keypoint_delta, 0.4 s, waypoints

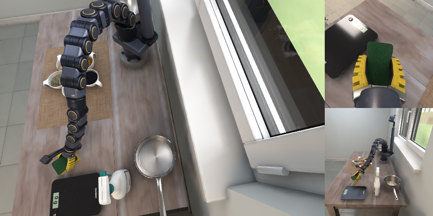R -431 688 4, -53 66 -53, -71 0 71, 48. Camera 775, -1 94 34, 100 2 0

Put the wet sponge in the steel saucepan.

R556477523516514510517514498
